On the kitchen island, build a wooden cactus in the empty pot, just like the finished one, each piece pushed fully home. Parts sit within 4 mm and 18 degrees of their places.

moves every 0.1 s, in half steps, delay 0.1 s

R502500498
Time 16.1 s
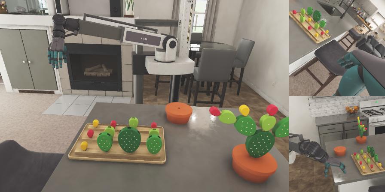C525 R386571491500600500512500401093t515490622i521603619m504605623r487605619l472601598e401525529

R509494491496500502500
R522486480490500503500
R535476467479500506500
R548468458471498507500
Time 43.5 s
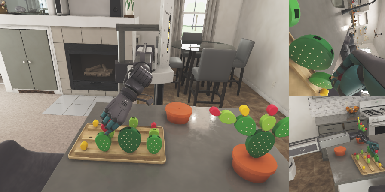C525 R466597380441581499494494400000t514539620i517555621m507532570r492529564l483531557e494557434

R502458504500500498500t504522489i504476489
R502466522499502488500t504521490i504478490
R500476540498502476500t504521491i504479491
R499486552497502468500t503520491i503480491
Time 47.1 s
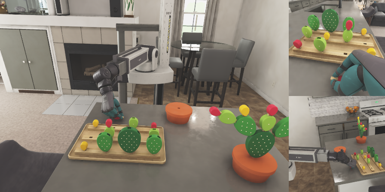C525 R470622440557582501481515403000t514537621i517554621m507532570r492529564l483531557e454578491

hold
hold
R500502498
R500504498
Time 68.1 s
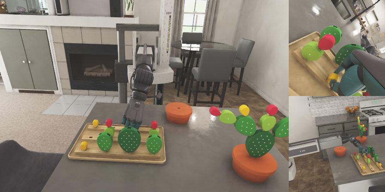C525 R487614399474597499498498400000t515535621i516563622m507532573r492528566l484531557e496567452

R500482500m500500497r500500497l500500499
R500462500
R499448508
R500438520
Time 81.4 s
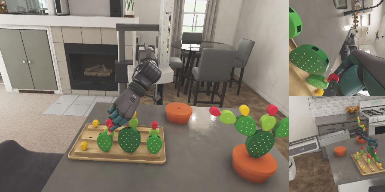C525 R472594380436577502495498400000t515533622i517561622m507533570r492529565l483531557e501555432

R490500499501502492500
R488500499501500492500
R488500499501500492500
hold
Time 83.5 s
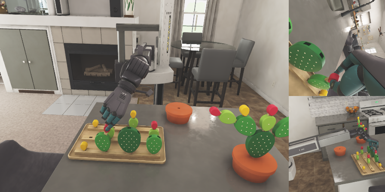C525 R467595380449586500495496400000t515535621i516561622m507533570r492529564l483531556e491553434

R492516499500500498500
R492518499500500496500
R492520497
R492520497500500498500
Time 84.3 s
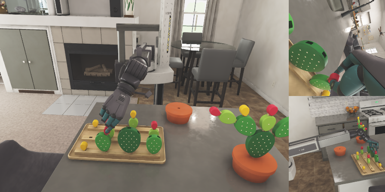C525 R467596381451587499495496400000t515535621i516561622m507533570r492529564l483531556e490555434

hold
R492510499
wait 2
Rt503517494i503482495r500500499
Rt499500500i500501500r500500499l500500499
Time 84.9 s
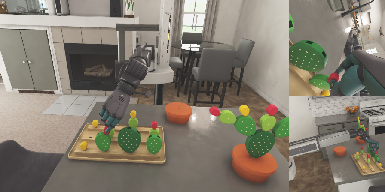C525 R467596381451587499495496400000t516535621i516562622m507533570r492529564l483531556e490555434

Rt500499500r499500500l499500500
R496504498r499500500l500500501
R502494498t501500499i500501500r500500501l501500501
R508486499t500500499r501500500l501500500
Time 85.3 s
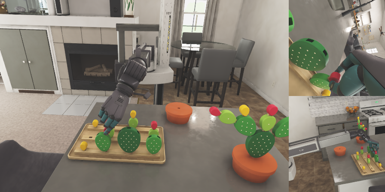C525 R466597380451587499495497400001t515532622i516563622m507533570r491528564l482531556e490555434

R514476499t500496499i499505500m500500501r500500501l501500501
R520464500t500490500i499510500m500500503r500500504l500499505
R526452500i499508500m500502510r499502509l500501509
R528448501t500495501i500503500m500501507l500500506
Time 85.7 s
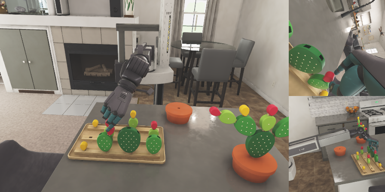C525 R471589381451587499495496400013t516524621i515572623m507533574r492529570l482530561e494548434

R520466500m500502510r500502506
R506488499m499502507r500501503l500500505
Rm499502507r500501504l500502507
Rm500501503
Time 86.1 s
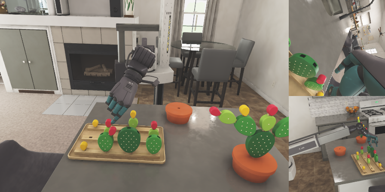C525 R474585381451587499495496400015t515523622i515572623m506535584r491531576l482531566e496544434

Rm500501502l500500501
Rt499497501i500505500m500502504
Rt499487502i501516500m499512520
Rt500476501i503524498m498539534l500500501
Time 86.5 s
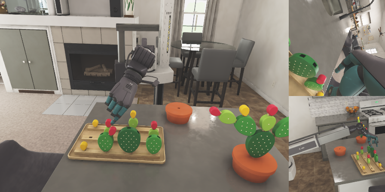C525 R473585380451587499495497400033t515515624i516582623m505543600r491531578l482531569e496545434

Rt500473499i506525496m501560530l500501501
Rt500480498i505517496m501548515l500501501
Ri505508498m501531502l500501501
Rm500514499
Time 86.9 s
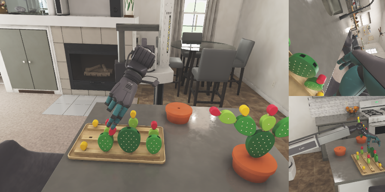C525 R473585380451587499495497400093t515491622i522603619m506598623r491531578l482532570e496545434

hold
Rt500502500i501499501m500498500
R504498498501500494500t500505500i500495501m500492500
R510496499501500488500t500508500i500492502m500489500
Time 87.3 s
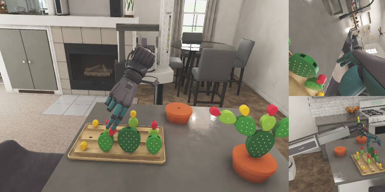C525 R474585380452588499495497400093t515493622i524601620m506601623r491532578l482532570e496544434

R514494497500500480500t500510500i500492502m500489500
R516492497500500474500t500511500i500493502m500490500
R520490498501498470500t500511500i500492502m500490500
R522490496501498468500t500510500i500491501m500489500
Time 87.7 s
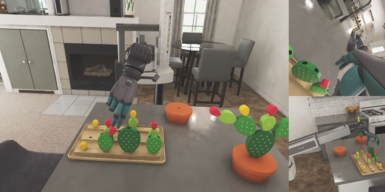C525 R479583380471596500495498400065t515507622i524590623m506585623r491532578l482532570e492540433

R522490496501500468500t500508500i500490501m500489500
R522492498501500468500t500507500i500490500m500489500
R520494498501500470500t500506500i500490500m500495500
R516500497500500474500t500506500i500492500m500495500
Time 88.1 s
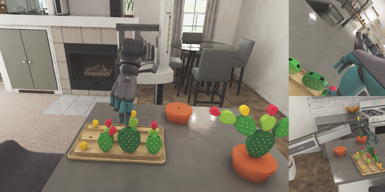C525 R485582380494600501495500400044t515516622i524577623m506574623r491532578l482532570e487537432

R510514497500500482500t500507500i500496500
R504526498t500503500i500498500m500499500
R500522500t501504499i500493499m500495499r500499498l501500500
R500508500t500499500i500498500m501500500r500500499l500500501
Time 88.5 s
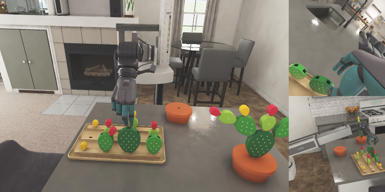C525 R486586379499600500495500400033t515522622i524570623m506570623r491531578l482532570e485540432

Rt500502500m500501500
hold
R498502500i500497500m500498500
R496514500500498498500t500504500i500493500m500495500
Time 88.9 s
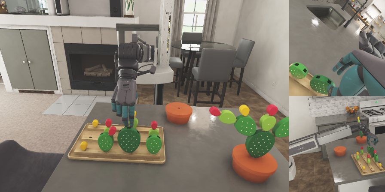C525 R486586380499600500495500400032t515523622i524570623m506570623r491532578l482532570e485540432

R496530500498498498500t500505500i500493500m500495500
R496542500t500505500i500493499m500495500
R498548500t500505500i500493499m500495500
R500542500t500504500m500495500
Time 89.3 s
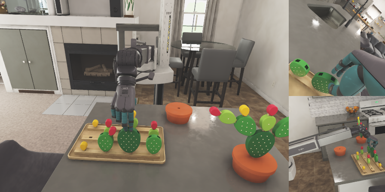C525 R485594379500600500496500400019t515528622i524562623m506564623r491532578l482532570e484548433

R500532500t500505500m500495500
R500518500t499500500i500502500m500495500
Rt500502500i500499500m500499500
Rt501508497i499496499m500498498r500499498l501500499
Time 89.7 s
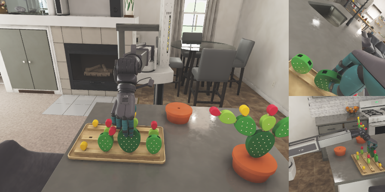C525 R485599380500600500496500400016t515530623i524561623m506561623r491532578l482532570e484552433

Rt501514495i499493498m500496497r500499496l502499497
Rt501515495i499493498m500494497l502499496
Rr500499496l502499496
Rt502513496r500499496l502499496
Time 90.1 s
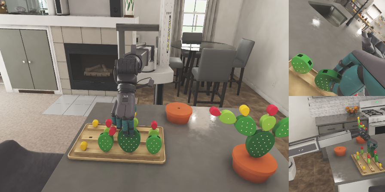C525 R485599380500600500496500400014t515532622i524560622m507561622r492530574l483530565e484552433

Rr500499496l501499496
Rr500499496l501499496
Ri498493498r500499496l501500497
Rr500499496l501500498
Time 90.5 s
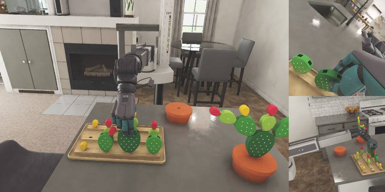C525 R485599380500600500496500400014t515532622i524560622m507561622r492529570l484529561e484552433

Rr500499496l500501498
hold
Rr500500496l500501499
R500496498
R500480500r500500497l500501499
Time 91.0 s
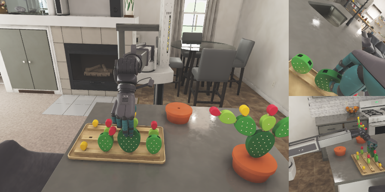C525 R485599380500600500496500400014t515532622i523560622m507561622r492528566l483530558e484551433

R500460502
R509442513
R522432526
R536430544
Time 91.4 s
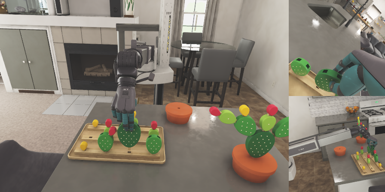C525 R487589381500600499496499400014t515532622i523560622m507561622r492528565l483531557e486542435

R547436557
R554442565
R556446567
R558456572
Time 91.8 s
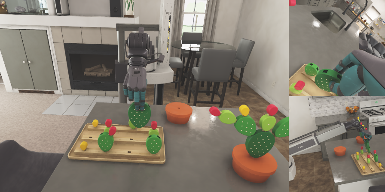C525 R497575394500600499496499400014t515532622i523560622m507561622r492528565l483531557e496531449

R561468574
R565480576
R565488578
R565498578502500498500
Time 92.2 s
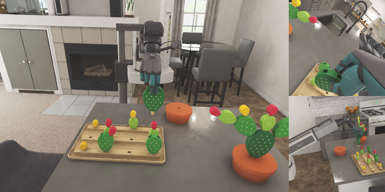C525 R511569411500600499496499400014t515532622i523560622m507561622r492528565l483531557e508527465

R567504578
R567510578
R565516576
R563524574
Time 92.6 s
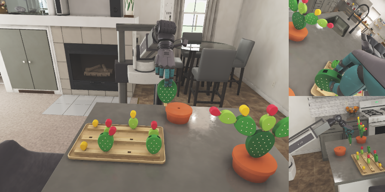C525 R528570431500600499496499400014t515532622i523560622m507561622r492528565l483531557e520530482

R561528574
R558532568
R551534559
R531536537
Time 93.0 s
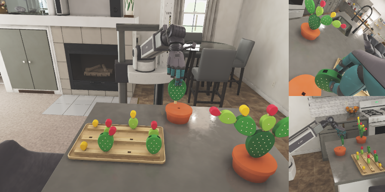C525 R540577446500600499496499400014t515532622i523560622m507561622r492528565l483531557e530536497

R512536517
R502522504
R498508498
hold
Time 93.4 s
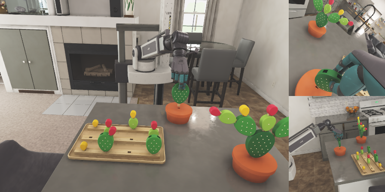C525 R542582449500600500496500400014t515532622i523560622m507561622r492528565l483531557e531540499

hold
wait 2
R500502496502502500500
R503506494504504498500
R500508496
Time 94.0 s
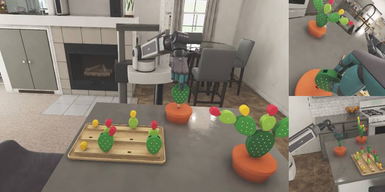C525 R543583448501600501494501400014t515532622i523560622m507561622r492528565l483531557e532540498

R498508498
R498508498
R498506498
R498506498
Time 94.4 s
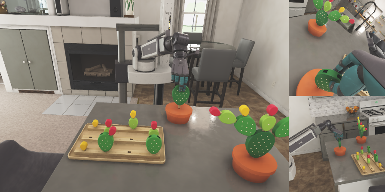C525 R543585448501600502494502400014t515532622i523560622m507561622r492528565l483531557e532542498

R498506498
Rt503513496m499494498r500501498l501500500
hold
hold
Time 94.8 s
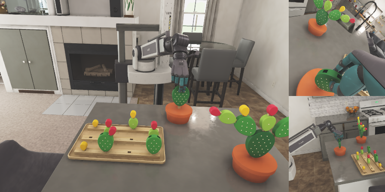C525 R543585448501600502494502400013t515532622i523560622m506560622r492529564l483531557e531542498

R498502500500502500500t503522491i499488497m499490496r499500499l501500502
Rt505532483i498482494m499484492
R498504498t505533483i497482494
R498508498t505534483i496481494m500483492l500500501
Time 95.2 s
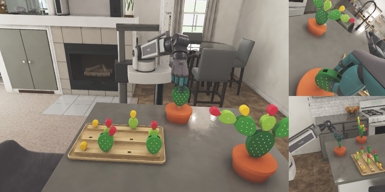C525 R543585448501600501493501400012t516533621i525560622m505560622r492529564l483531557e532542498

R498512498
R498514498t505534482l501500500
R498518498i495484494m496482491
R498520498
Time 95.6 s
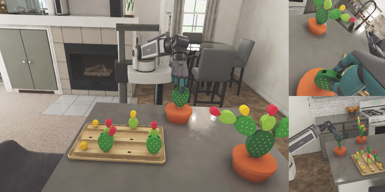C525 R543587448501600501493501400012t516532622i527558622m508559622r492529564l483531557e532544498

R498522498
R498520498m500484492
R498516498
hold
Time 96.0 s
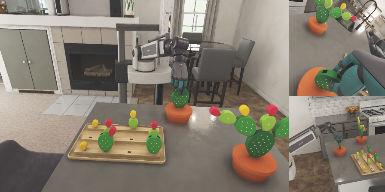C525 R543589448501600501493501400012t516532622i526558622m505559622r492529564l483531556e532545498

R498512498t504535482i494483494m500483492
R500508498
hold
hold
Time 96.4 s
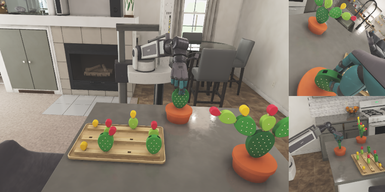C525 R543589448501600501493501400012t514532622i522558622m510559623r492529564l483531556e532545498

hold
Rt503519493i499491497m497491496r500500499
Rt501500500i501500500m500499500r500500501l501500500
Rt500499500i500501500m500501500r499500500l499500500
R498504498m501501500r500500499l499500500
R498494498t500501499i499501500m500501499r500500499l501500500
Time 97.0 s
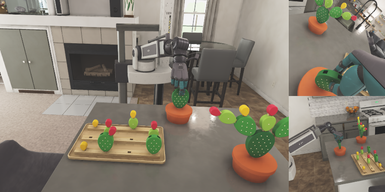C525 R543590448501600502493502400016t514529622i523559622m510560623r491529565l482531556e532546498

R498486498t500500499i500501500m500501499l501500500
R498474498t500497500i500505501m501505500r500500501l501500501
R496460496t501494500i500509501m500508501r500501507l500499505
R487446485t501493500i501510500m498509500r500501506l500501509
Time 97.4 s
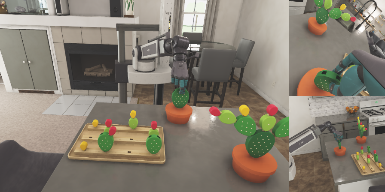C525 R543584448501600501493501400024t514526622i523565623m510566623r492529567l483530558e532541497

R475444468500498498500t501497500i501507500m498506500l500500506
R457470444500496498500m497503500r500501503l500500506
R443504422498496496500r500501503l500500505
R436520414498494496500t500501500r499501503
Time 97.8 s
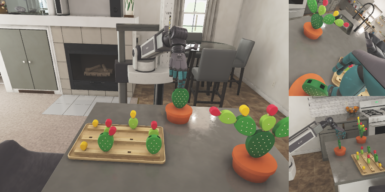C525 R536577439502600502495502400033t515523622i524571623m507571623r492530573l482530565e524535487

R436522414498494496500r499501503
R436520414498496496500r500501503l500501502
R434522412498496496500l501501502
R434522414496496496500
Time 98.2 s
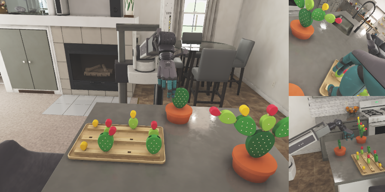C525 R521582418506600501500501400033t515524622i524572623m506572623r492531577l482531569e511538469

R436522414496496496500l500501502
R439520418498496496500
R446522427498496496500
R464530451
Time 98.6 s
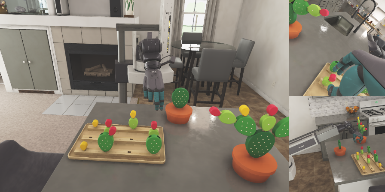C525 R509586402509600501503501400033t515524622i524572623m506572623r492532578l482532570e498542452

R484536476
R497526494498500500500
hold
hold
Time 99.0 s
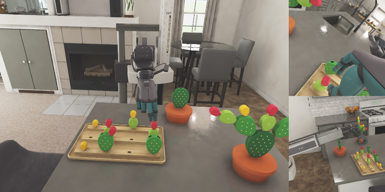C525 R506592397510600500503499400033t515524622i524572623m506572623r492532578l482532570e496547450

hold
R500516498
R502532498500500498500t500501500i500497500m500498500
R504546498t500504500i500494500m500495500
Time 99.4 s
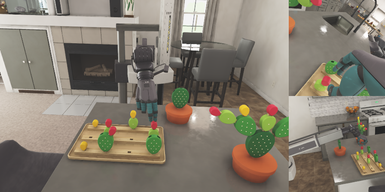C525 R507595397510599500503499400032t515524622i524571623m506571623r492532578l482532570e496550450

R504552500t500504500i500493500m500495500
R506556501t500504500i500493499m500495500
R506554499t500504500i500493499m500495500
R504546498t500504500m500495500
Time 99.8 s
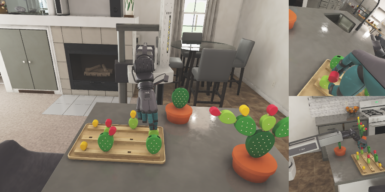C525 R508605397511599500503499400021t515528622i524563623m506565623r492532578l482532570e497560450

R504534498t500504500m500495500
R502520500t500499500i500502500m500495500
Rm500495500
Rt500506498i499497499m500499499
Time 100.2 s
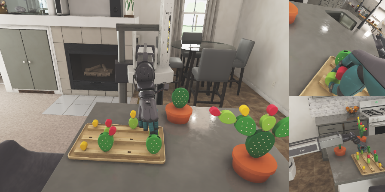C525 R508612397511599500503499400017t515528622i524562623m506559623r492532578l482532570e498564450

Rt501513496i499494499m500498498r500499496l501500497
Rt501516495i499492498m499495497l502499496
Rt501513496r500499496
Rm499493497r500499496l502500496
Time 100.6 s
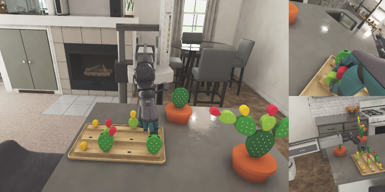C525 R508612397511599500503499400014t515532621i524561622m506560623r492531574l483531567e498564450

Rm500493497r500499496l501499496
Rr500499496l501499496
Rr500499496l501499496
Rr500499496
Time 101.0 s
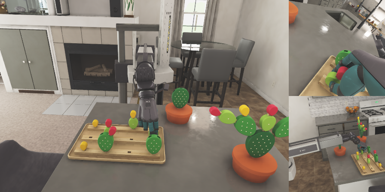C525 R508612397511599500503499400014t515532621i524560622m506560623r492530570l483530562e498564450

Rr500499496l501500497
Rr500499496
hold
R500496500r499500497l500501499
R500482500
